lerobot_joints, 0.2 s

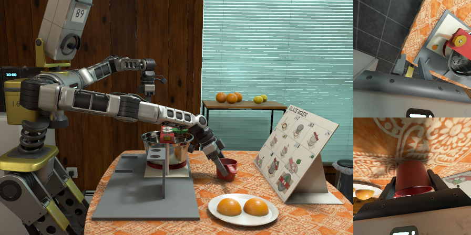R joints 81 -3 -109 27 -108 53 60, 703 -95 799, 54 -16 -83, 27 96 -1, 78. L joints 121 62 -110 116 -74 91 -114, 383 262 974, 0 0 -100, 25 -97 0, 32. Torso joints 345. Base. Camera 473 -1291 1227, 3 98 -19, 100 -3 1
{"right_j1.pos": 81.3, "right_j2.pos": -3.5, "right_j3.pos": -108.9, "right_j4.pos": 27.1, "right_j5.pos": -108.1, "right_j6.pos": 53.3, "right_j7.pos": 59.9, "right_grip.pos": 71, "left_j1.pos": 121.1, "left_j2.pos": 61.6, "left_j3.pos": -110.3, "left_j4.pos": 115.6, "left_j5.pos": -73.9, "left_j6.pos": 90.6, "left_j7.pos": -114.3, "left_grip.pos": 29, "t1.pos": 345.2, "forward.pos": 0.0, "left.pos": 0.0, "turn_left.pos": 0.0}

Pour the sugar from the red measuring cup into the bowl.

{"right_j1.pos": 79.6, "right_j2.pos": -5.1, "right_j3.pos": -108.8, "right_j4.pos": 23.6, "right_j5.pos": -107.9, "right_j6.pos": 51.9, "right_j7.pos": 58.5, "right_grip.pos": 62, "left_j1.pos": 121.1, "left_j2.pos": 61.6, "left_j3.pos": -110.3, "left_j4.pos": 115.6, "left_j5.pos": -73.9, "left_j6.pos": 90.6, "left_j7.pos": -114.4, "left_grip.pos": 29, "t1.pos": 345.2, "forward.pos": -0.1, "left.pos": 0.0, "turn_left.pos": 0.0}
